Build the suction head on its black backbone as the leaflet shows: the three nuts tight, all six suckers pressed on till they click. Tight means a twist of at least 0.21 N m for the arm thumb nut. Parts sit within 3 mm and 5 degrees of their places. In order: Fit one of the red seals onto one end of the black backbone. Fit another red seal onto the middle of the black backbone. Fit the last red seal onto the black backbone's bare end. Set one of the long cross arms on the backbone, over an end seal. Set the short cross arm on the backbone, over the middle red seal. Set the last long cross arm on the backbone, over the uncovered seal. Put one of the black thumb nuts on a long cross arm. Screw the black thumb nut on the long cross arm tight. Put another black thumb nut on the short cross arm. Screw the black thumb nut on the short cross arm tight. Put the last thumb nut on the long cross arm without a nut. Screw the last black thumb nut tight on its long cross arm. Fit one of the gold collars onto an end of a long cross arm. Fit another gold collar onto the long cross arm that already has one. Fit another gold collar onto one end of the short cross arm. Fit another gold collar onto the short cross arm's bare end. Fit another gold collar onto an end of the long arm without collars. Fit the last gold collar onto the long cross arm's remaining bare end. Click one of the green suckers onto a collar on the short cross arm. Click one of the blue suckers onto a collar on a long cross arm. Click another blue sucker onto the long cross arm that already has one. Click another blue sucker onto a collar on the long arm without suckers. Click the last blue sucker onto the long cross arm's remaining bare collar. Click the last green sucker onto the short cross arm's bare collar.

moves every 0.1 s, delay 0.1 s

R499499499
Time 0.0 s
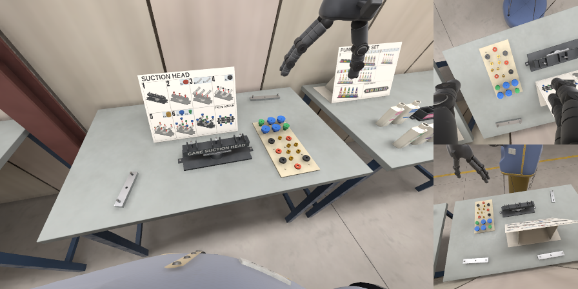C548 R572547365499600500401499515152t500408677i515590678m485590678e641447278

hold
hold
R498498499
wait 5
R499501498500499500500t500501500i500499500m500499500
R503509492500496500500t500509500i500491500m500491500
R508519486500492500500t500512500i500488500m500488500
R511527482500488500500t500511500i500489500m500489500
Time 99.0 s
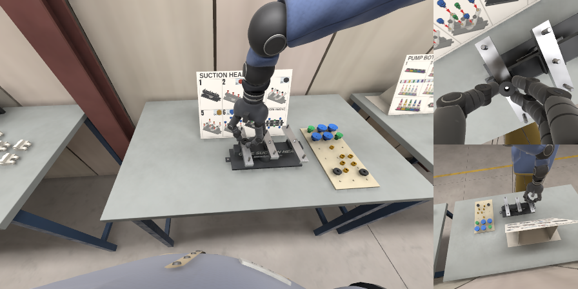C548 R528609356500600500578500438019t500478676i515520678m485519678e623477330

R499498499500549500500
R499498499501550500500t500509497i500494498e505507502
R499498499501550500500
R499498499500549500500e504507502
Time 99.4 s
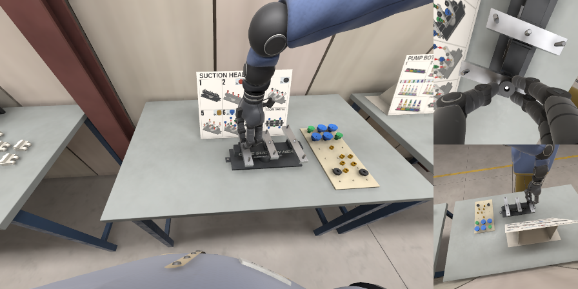C548 R528610356500600501518501402019t500477676i515520678m485519678e624480331

R499498499500549500500
R499498499500550500500
R499498498500550500500e505508502
R499498498500550500500
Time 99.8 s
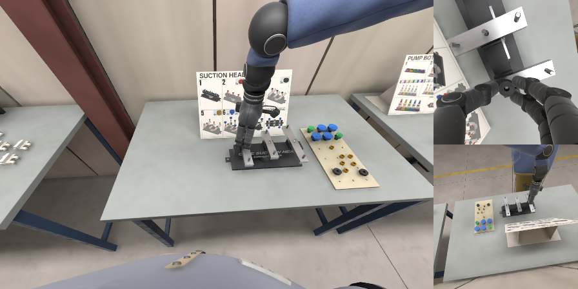C548 R528610356500600500448500414019t500477677i515519678m485519678e626483332

R499498498500549500500e504507501
R499498498500550500500
R498498498500550500500e504507502
R498498498500550500500
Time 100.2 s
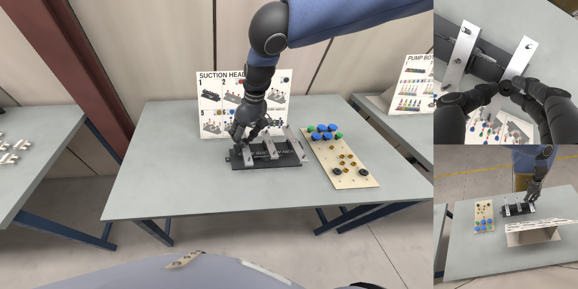C548 R529610356500600500405500470019t500477677i515519678m485519678e627485333

R498498498500550500500e504507502
R498499498501549500500
R498498498501549500500e504507501
R498498498500549500500
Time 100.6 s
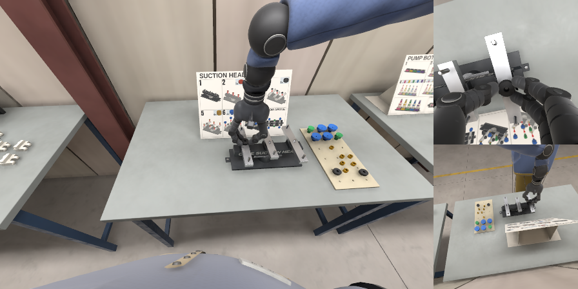C548 R529610356500600500409500540019t500477677i515519678m485519678e628488334

R498498498500549500500e503508502
R498498498500549500500t500508497i500496498m500494497
R497498498500539500500t500504499i500498499m500497499e504505501
R498498499500525500500t500499500i500501500m500501500
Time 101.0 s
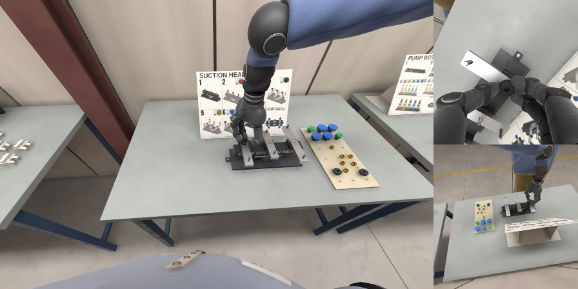C548 R528610355500600500453500589020t500477676i515520678m485520678e628490335

R498498499500513500500t500498500i500502500m500501500
R498499499500507500500t500497500i500503500m500502500
R499499499500504500500t500496500i500504500m500503500
Rt500497500
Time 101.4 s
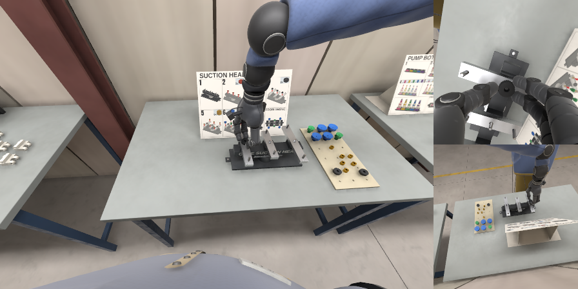C548 R528610355500600499466501594026t500474677i515522678m485522678e629491335

R499498499500497500500t500499500m500502500
R499498499500491500500i500502500m500503500
R499497500500477500500e501497497
R499498500500461500500
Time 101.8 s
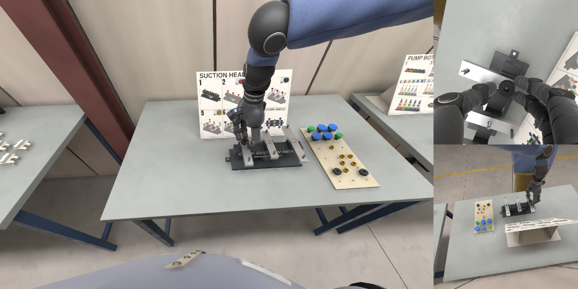C548 R528609355500600499452500588030t500473677i515525678m485525679e629490335

R499498499500452500500e500494497
R500498499500451500500
R499498500500451500500
R499499500500450500500e499496497
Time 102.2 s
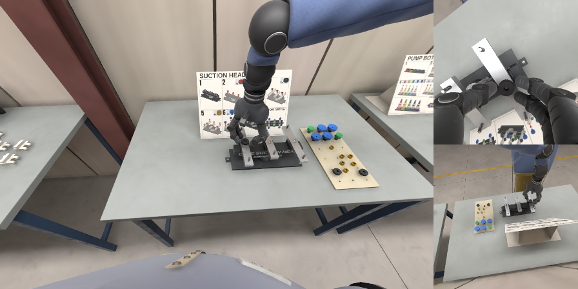C548 R529609356500600500406500535030t500473677i515525678m485526679e628488334

R499499500500450499500
R499499500500450499500e498494498
R498499500500450500500
R499499500500450500500e501495497
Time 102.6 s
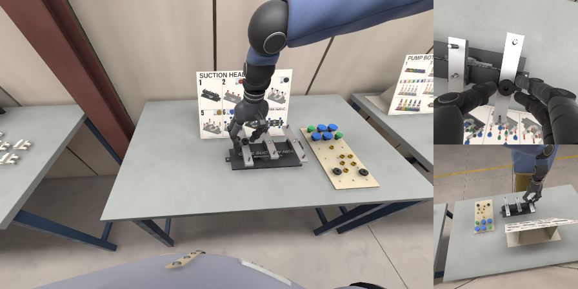C548 R529609356500600500407500464030t500473677i515525678m485526679e627485333

R499499500500450500500
R499498500500450500500e498495497
R498498499500450500500
R498499499500450500500e498494497
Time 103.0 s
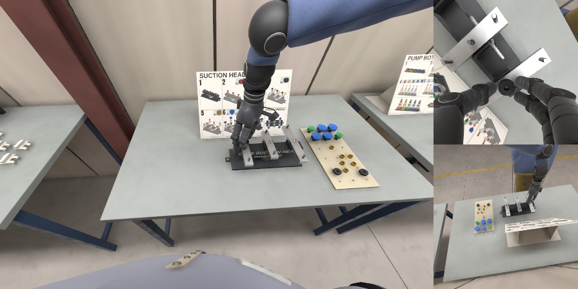C548 R528609356500600500455500411030t500473677i515525678m485526679e626482332

R498499499500450500500
R498499500500450500500
R498499499500450500500e498495497
R498499499500450500500
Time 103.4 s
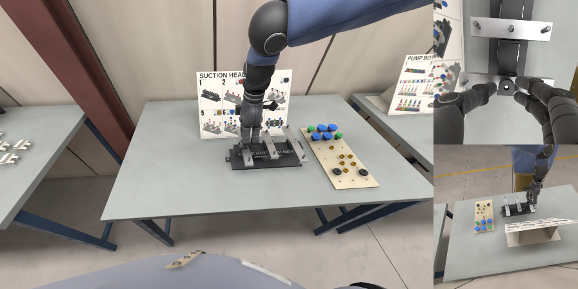C548 R528609356500600500526500403030t500473677i515525678m485526679e624479331

R498498499500450500500
R499499499500451500500e498494497
R499499499500450500500
R498498498500450500500
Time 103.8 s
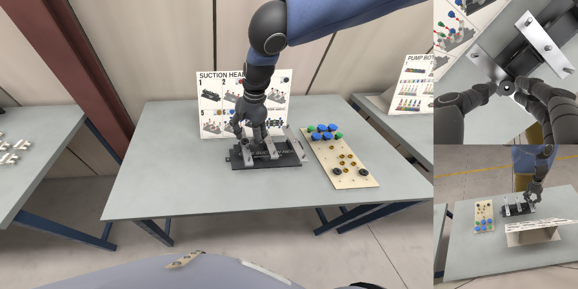C548 R528609356499600500584500446030t500473677i515525678m485526679e623476330

R499499498500450500500e498495497
R499499498500450500500
R498499498500450500500
R499499499500450500500e497494497
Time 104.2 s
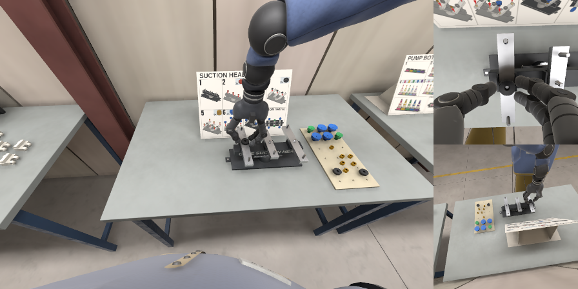C548 R528609356500600500599501516030t500473677i515525678m485526679e621474329

R500499499500450500500
R499499498500450500500
R499500498500450500500e497495497
R500500499500451499500
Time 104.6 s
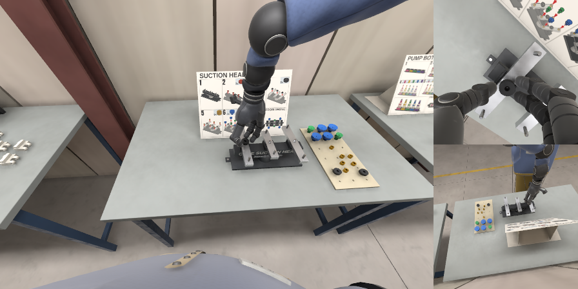C548 R528609356500600500563500578030t500473677i515525678m485526679e619470327

R499500499500462499500
R499499499500476500500t500503500i500498500m500496499
R499499499500488500500t500505500i500495500m500494499
R500499499500495500500t500505500
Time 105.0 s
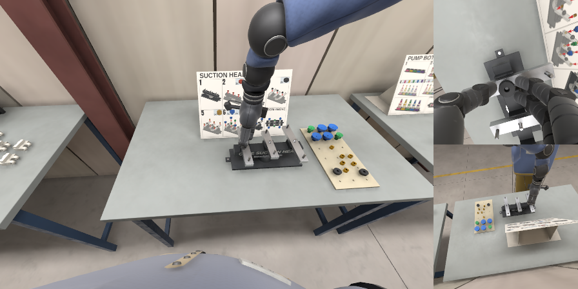C548 R528609356500600500528500596026t500475677i515524678m485523678e618469327

R499499499500498500500t500505500i500495500m500495500
Rt500500499i500495500m500496500
Ri500499500m500501500
Rt500504498i500498499m500498499
Rt500509498i500496498m500496498
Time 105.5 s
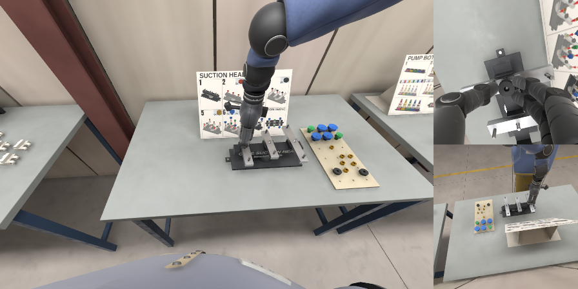C548 R528609356500600500526500597021t500477676i515520678m485521678e618469327

Rt500511497i500494498m500493498
R498499499500507500500
R498499499500526500500i500494498e502503502
R498499500500541500500
R498499500500548500500
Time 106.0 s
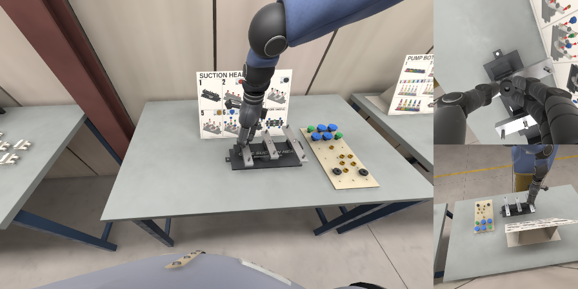C548 R528610356500600500555500583019t500478676i515520678m485521678e619470328

R498499500500549500500e506509503
R499499500501549500500
R499499500501549500500
R499499500500548500500e506509503
